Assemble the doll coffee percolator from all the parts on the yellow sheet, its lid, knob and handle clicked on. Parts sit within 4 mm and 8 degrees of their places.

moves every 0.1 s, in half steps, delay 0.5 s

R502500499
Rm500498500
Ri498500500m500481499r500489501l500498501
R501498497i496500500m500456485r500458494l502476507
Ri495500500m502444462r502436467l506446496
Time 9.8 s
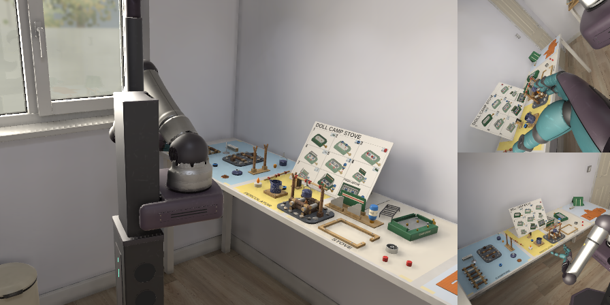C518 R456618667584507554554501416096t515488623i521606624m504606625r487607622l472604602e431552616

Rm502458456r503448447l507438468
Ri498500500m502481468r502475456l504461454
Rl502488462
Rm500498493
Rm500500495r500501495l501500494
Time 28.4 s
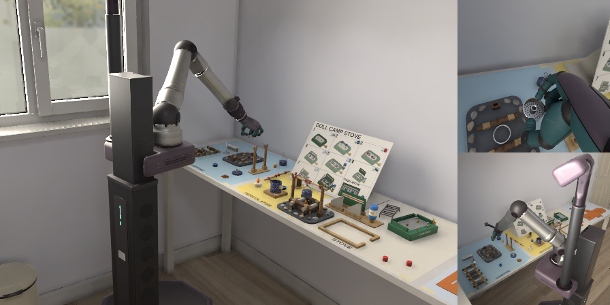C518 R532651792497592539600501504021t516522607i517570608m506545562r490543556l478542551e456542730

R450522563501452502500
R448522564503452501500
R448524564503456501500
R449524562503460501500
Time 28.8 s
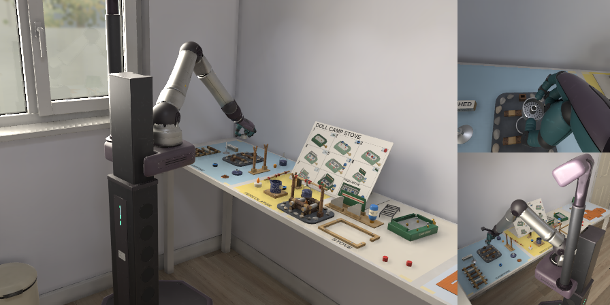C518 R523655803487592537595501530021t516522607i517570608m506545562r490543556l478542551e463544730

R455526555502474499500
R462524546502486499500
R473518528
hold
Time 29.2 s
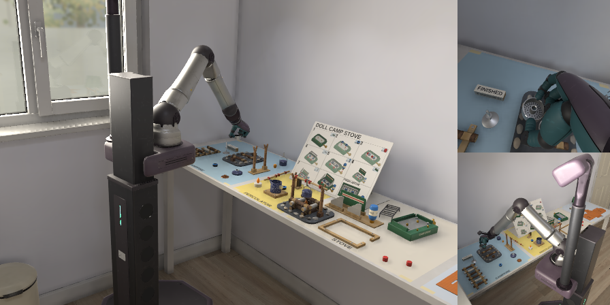C518 R515660814477592532584502555021t516522607i517570608m506545562r490543556l478542551e477548727

hold
hold
hold
R489504509
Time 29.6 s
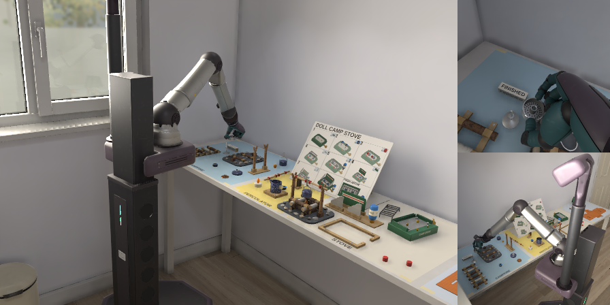C518 R508664823473592530577501564021t516522607i517570608m506545562r490543556l478542551e481554729

R477510518
R469514525
R472514522
R482512514
R491514504
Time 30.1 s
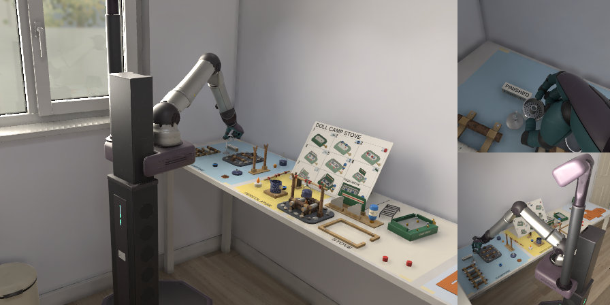C518 R508665824473592530577501564021t516522607i517570608m506545562r490543556l478542551e480555730

R497514499
R497516499
R499520498
R501524497
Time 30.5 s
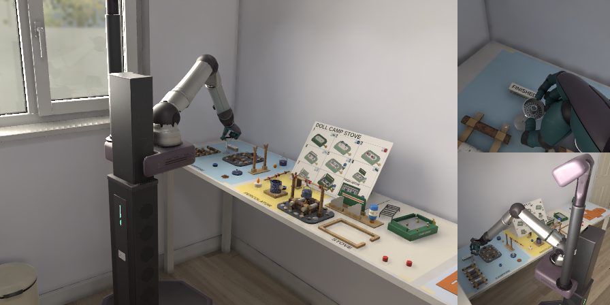C518 R503667827473592530577501564021t516522607i517570608m506545562r490543556l478542551e476557734

R501530497
R501532497
R499528498
R498520496
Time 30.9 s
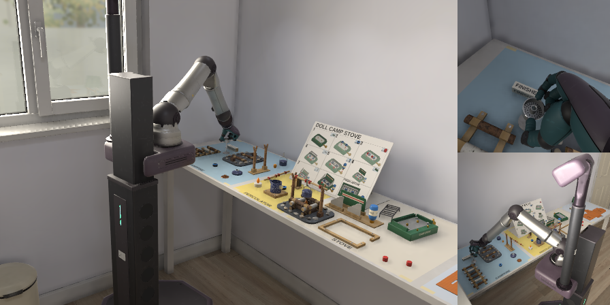C518 R503670828473592530577501564021t516522607i517570608m506545562r490543556l478542551e475559736

hold
hold
hold
hold
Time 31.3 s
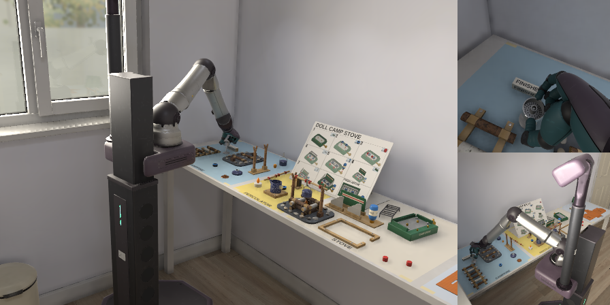C518 R503675828473592530577501564021t516522607i517570608m506545562r490543556l478542551e474563738

Rt500503499i500496499
Rt499500500i500499500
Rt500498500i500502500
Rt499495500i499504500
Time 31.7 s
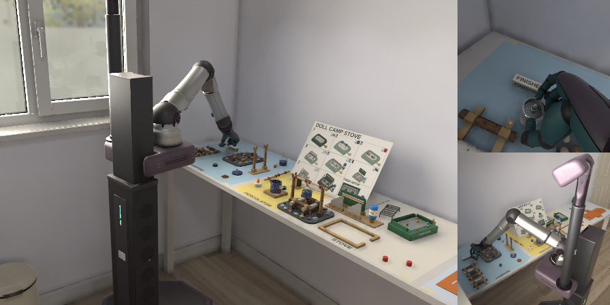C518 R503677828473592530577501564021t516522607i517570608m506545562r490543556l478542551e473564739

Rt499494500i499506499m500499503r500499502l500499501
Rt500496500m500499507r500497503l501497503
Rt501499500m500499509r500498506l500499504
Rm500499507r500499504l501498504
R501492497t500501500m500500505l501499506
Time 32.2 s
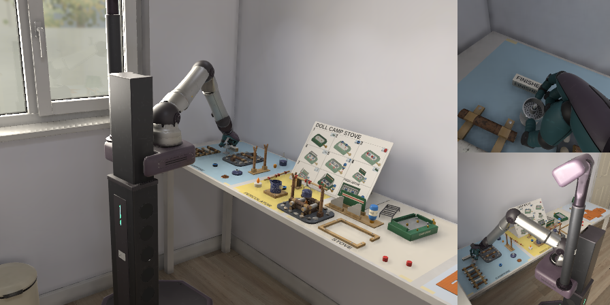C518 R503677828473592530577501564024t516520607i516573608m506545562r490543556l478542551e473564739

R501482497i500499500r500501504
R501478497
Rm500500501r500500502
Rr500500502
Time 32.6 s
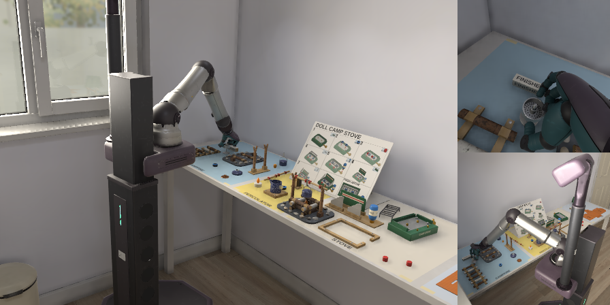C518 R503677828473592530577501564029t516516607i516578607m506543571r490540561l478540554e473564739

hold
Rr500499501
hold
Rt501506499i501494500
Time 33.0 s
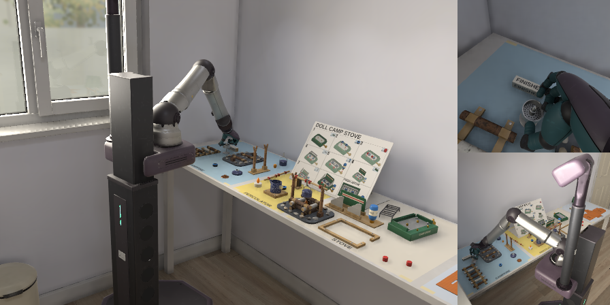C518 R503674828473592530577501564028t516517607i516577607m506544574r490541564l479539559e474562738

Rt502513499i502488500
hold
Rt501508500
Ri500495500
Rt500503500
Rt499495500
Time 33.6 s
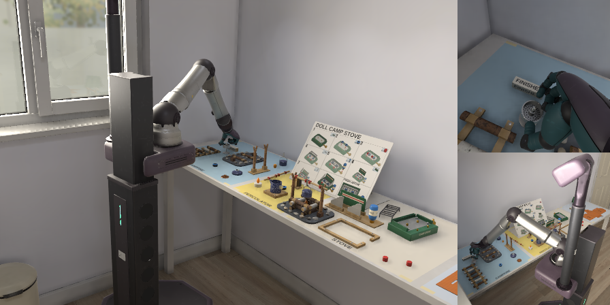C518 R503674828473592530577501564024t516520606i517574607m506543574r490540566l479539559e474562738

Rt500499500
Ri500499500
Rt501504499i501496499m500500498r500501499l500501499
Rt500500499i500499500m500500501r500500501l500500501
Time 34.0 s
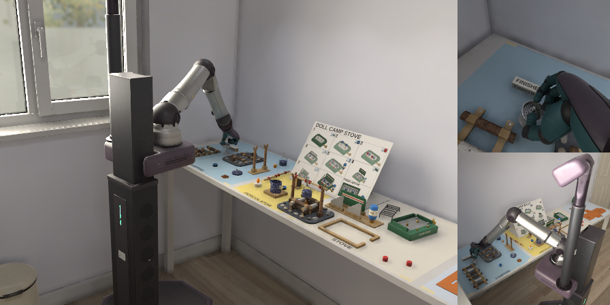C518 R503674828473592530577501564008t518530606i518564608m506543574r490540566l479539559e474562738

Rt500503499i500498499m500500499r500500499l500500499
Rt500501501i500502501m500500501r500500501l500500501
Rt500501501
Ri500502501
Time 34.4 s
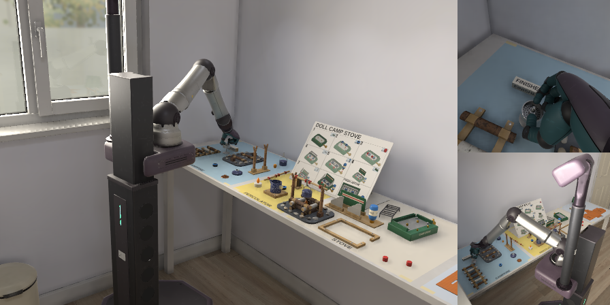C518 R503674828473592530577501564008t517529606i518562608m506543574r490540566l479539559e474562738

hold
hold
Rt500505500i500495500
hold
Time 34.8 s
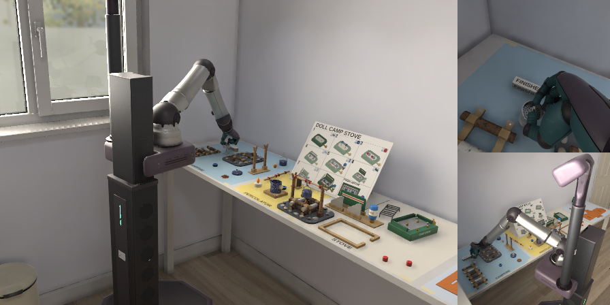C518 R503674828473592530577501564006t518532606i518562608m506543574r490540566l479539560e474562738

Ri500495500
Ri501494500
Rt500501500
Rt500496500i501494499
Rt500499499i500499498
Rt500502497i500498497m500500498r500500497l500500498
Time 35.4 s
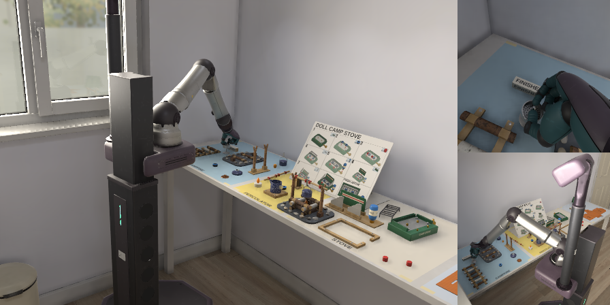C518 R503674828473592530577501564000t518536607i518558608m506543574r490540566l479539560e474562738

Rt500505497m500500497l501500497
Rt501505498i501497499m500500497r500500497
Rm500500497r500500497l501501497
Rm500500497r500500497
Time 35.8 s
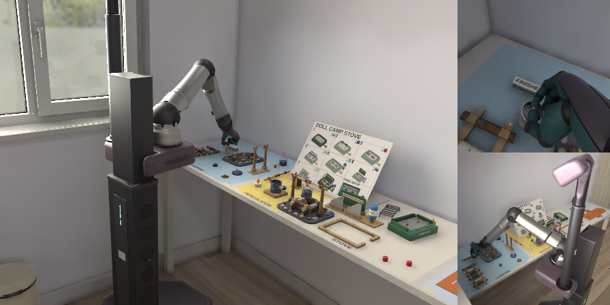C518 R503674828473592530577501564000t518534607i519553608m506543574r490540566l479539560e474562738

Ri500496499m500500497l500500498
R501498497m500500497r500500497l500500498
R500496496t500504499m500500497l500500498
R503480490
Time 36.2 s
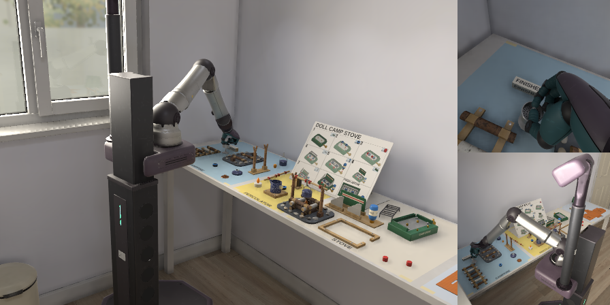C518 R503674828473592530577501564000t518536605i519553607m506543571r490540563l479539557e474562738

R503462481i501496498m500500497r500501498l500501498
R505438465500504500500
R507420448500510500500
R510406429500522500500t501505498m500501499r500501498l500501499
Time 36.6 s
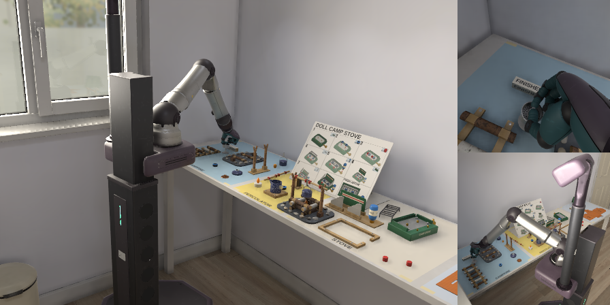C518 R503674828473592530577501564000t518536606i519553608m506543567r490540559l479540554e474562738

R511398416500534500500
R514394406500544500500
R517394403500548500500m500501499r499502499
R521400397500548500500
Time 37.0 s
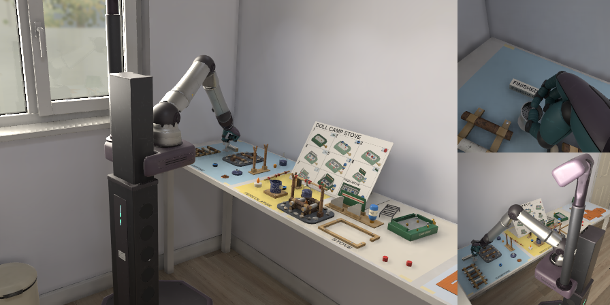C518 R504666823474592531578501563000t517536606i519553608m506543564r490541557l478541552e473554734

R526408390500548500500
R532422383500548500500
R538436376500550500500
R545454372500550500500
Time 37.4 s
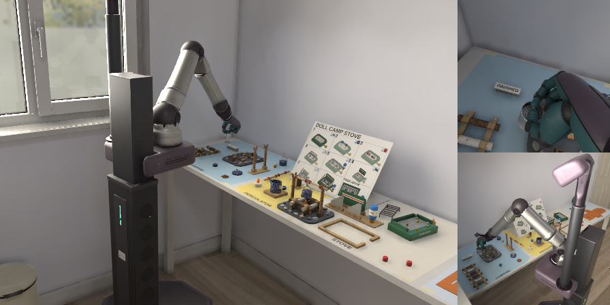C518 R506650810481592536589501545000t518537606i519553608m506545563r490542556l478542551e457539727

R551468369500550500500
R555482370500548500500
R557490369500548500500e474492485
R559496368500548500500e481496490
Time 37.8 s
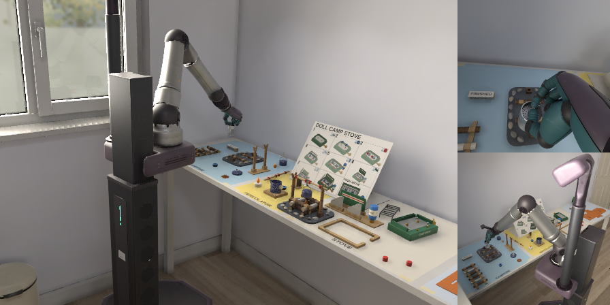C518 R510636792491591540598501520000t518537606i519553608m506545562r490543556l478542551e444529718

R559496368500548500500
R558496371500548500500
R558496371498548501500
R558496371498548501500
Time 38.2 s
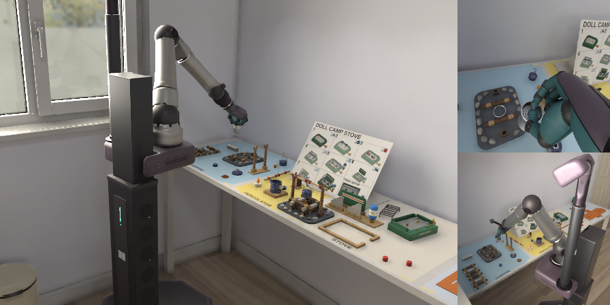C518 R519632771502591541600501492000t518537606i519553608m506545562r490543556l478542551e436526713

R559498368500548500500
R559498370500548500500
R558500371500550500500
R558506371499550498500
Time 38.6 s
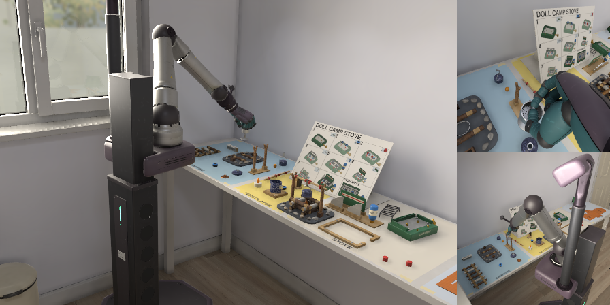C518 R528632750513591539594501466000t518537606i519553608m506545562r490543556l478542551e435526712

R556516372499548498500
R555530374500548500500
R552544378500548500500
R548558385500548500500
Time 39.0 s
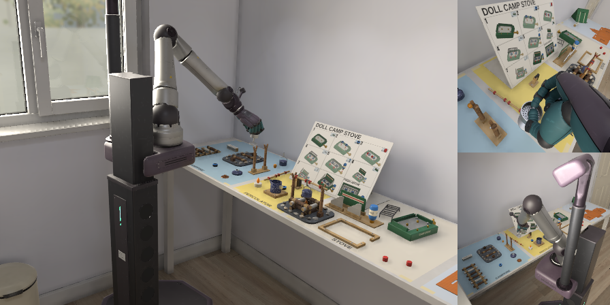C518 R538632729522591534581502442000t518537606i519553608m506545562r490543556l478542551e437526714

R543568394498544501500
R536572408498536501500
R530572419500524500500
R524564432500514500500
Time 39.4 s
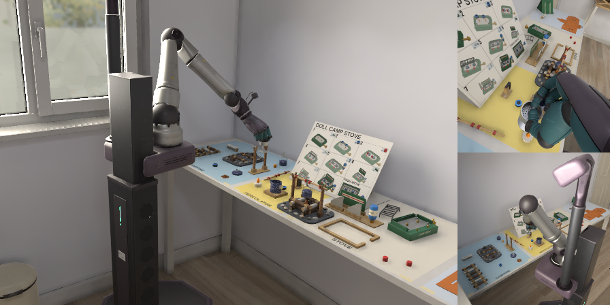C518 R547636708531591527563501422000t518537606i519553608m506545562r490543556l478542551e446531720

R519552447
R512534465
hold
hold
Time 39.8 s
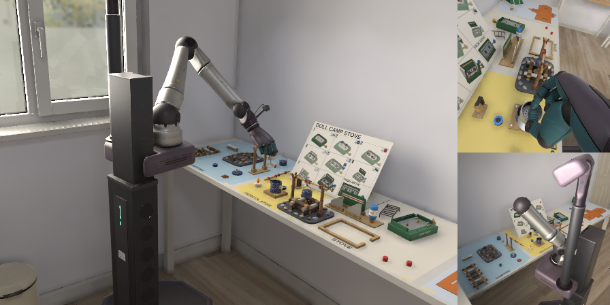C518 R553647692536592519545501410000t518537606i519553608m506545562r490543556l478542551e460540728

hold
hold
R509504505
R515508511
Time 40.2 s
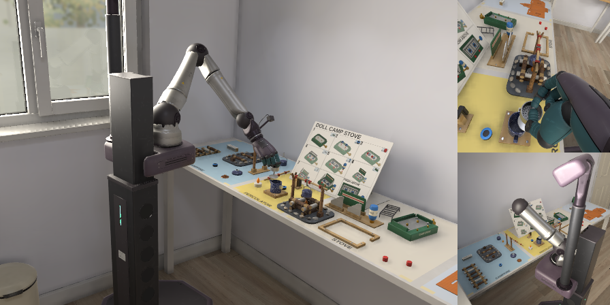C518 R556654685536592518542501409000t518537606i519553608m506545562r490543556l478542551e468545729

R519512516
R517512515
R510512509
R505514502
R502516499
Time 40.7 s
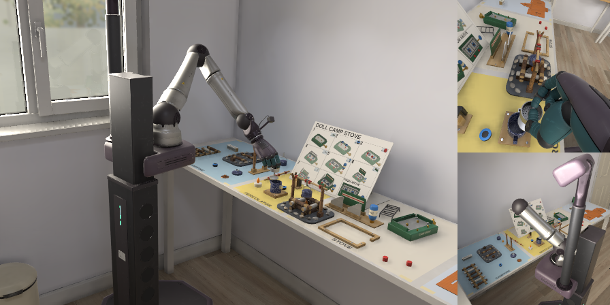C518 R556655686536592518542501409000t518537606i519553608m506545562r490543556l478542551e469546729

R499518498
R499520498
R499526498
R500532500
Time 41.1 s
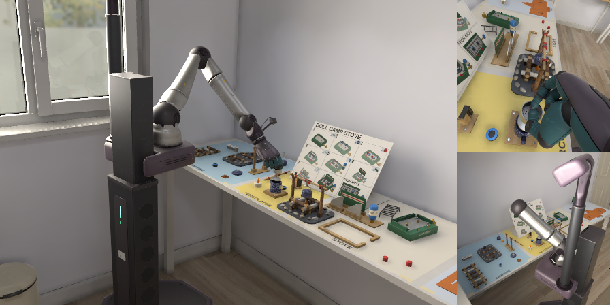C518 R559658688536592518542501409000t518537606i519553608m506545562r490543556l478542551e471548731

R500538500t502505498
R498544501
R497546499
R498540496
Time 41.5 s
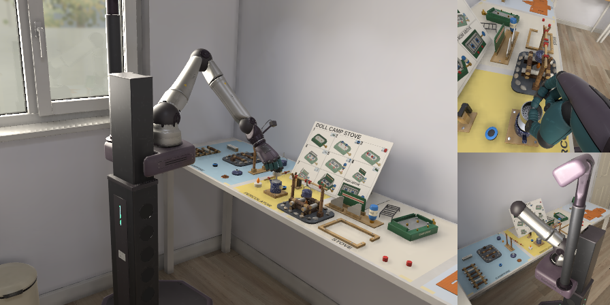C518 R559661688536592518542501409000t518537606i519553608m506545562r490543556l478542551e472551732

R498534496
R499524498
R499516498
R499508498
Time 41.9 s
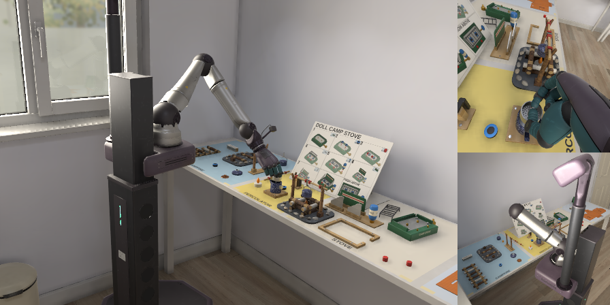C518 R559667688536592518542501409000t518537606i519553608m506545562r490543556l478542551e474557735

hold
hold
hold
Rt500502499i500498499
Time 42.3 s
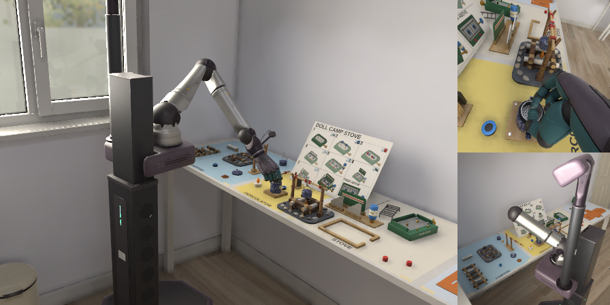C518 R559672688536592518542501409000t519537606i519553608m506545562r490543556l478542551e476562737

Rt499500500i500499500
Rt500498500i500502500
Rt500496500i500504500
Rt500490500i499513499m500499503r500499502l500499501
Rt499490500m500499506r501496504l500500503
Rt499494500m500500507r500499505l500499503
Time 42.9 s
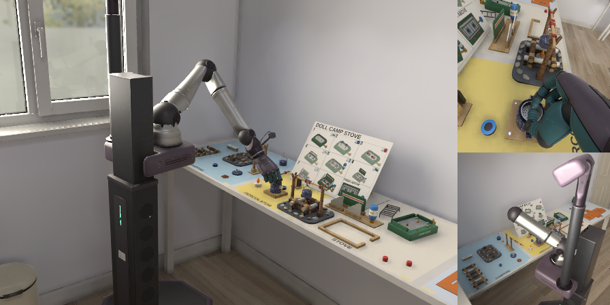C518 R559673688536592518542501409000t518536606i519553608m506545562r490543556l478542551e476562737

Rt499500500i499503500m500500506r500499503l501498506
R494494502t500502500m500500505r500500506
R486482508m500499504l500500503
R465476521500494500500m500499503r500499504l500500502
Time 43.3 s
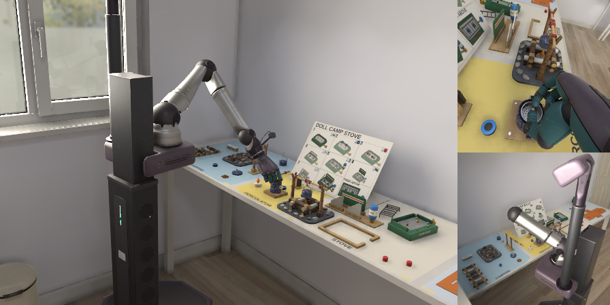C518 R559673688536592518542501409008t518530606i519561608m506544564r490543557l478541552e476562737

R442478537498484501500r500500502
R416488554497474503500
R400498567495468504500i500499500
R389504571495464504500l501500501
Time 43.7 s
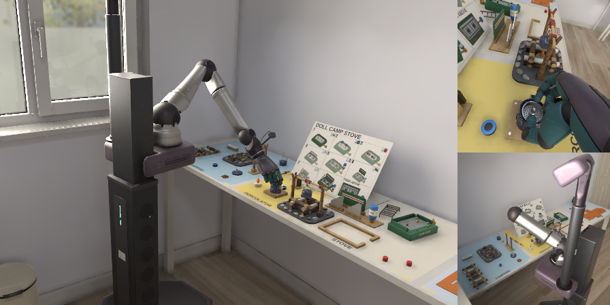C518 R558672689536592518542501409013t517527606i517567608m506544572r490540564l478539558e475561737

R386508575495462504500
R383510573495462504500e365508514
R384512575495462504500e362510506
R384512575495462504500e364510495
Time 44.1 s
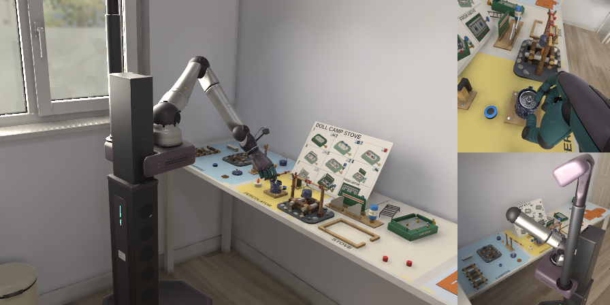C518 R549669695533592520550501414012t517528606i517567608m506543574r490540566l478539559e462558740

R386512575498462505500e370506484
R392514570498464505500e381504477
R403516563498468505500
R416518554497474503500
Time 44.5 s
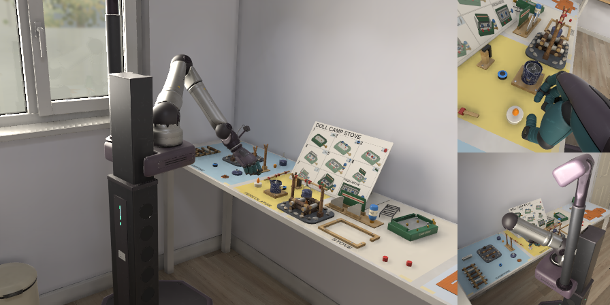C518 R530671708527593523567499426012t517528606i517566608m506543574r490540566l479539560e441559744

R431520543
R452518530
R473512518501496502500
hold
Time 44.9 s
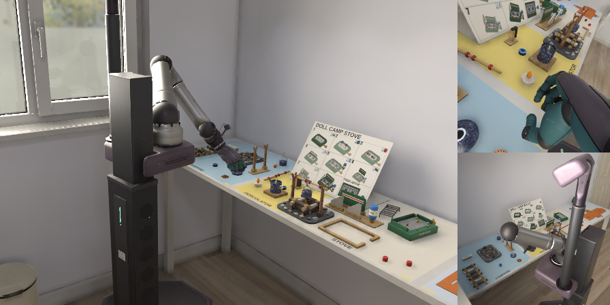C518 R512673721519594526581500442012t517528606i517566608m506543574r490540566l479539560e420560741

R497502499
R499500498500500500500
hold
hold
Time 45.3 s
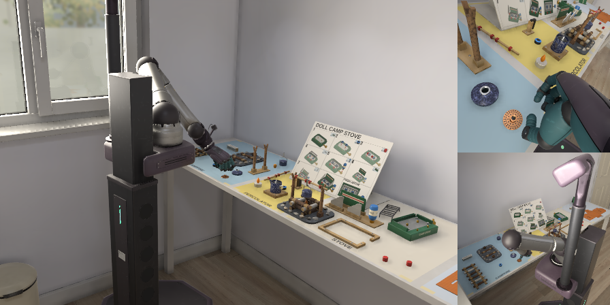C518 R501676729516595527586500449012t517528606i517566608m506543574r490540566l479539560e410562739

R506512510
R513526523
R516538528
R514544524
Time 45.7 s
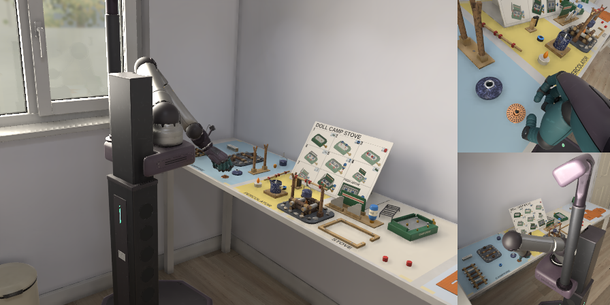C518 R500677729515595527586500450012t517528606i517566608m506543574r490540566l479539560e410562739

R508542514
R505536507
R503524501
hold
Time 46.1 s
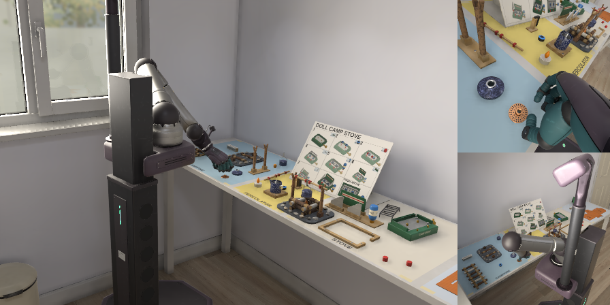C518 R501679732516595527586500450012t517528606i517566608m506543574r490540566l479539560e411566741

hold
hold
hold
hold
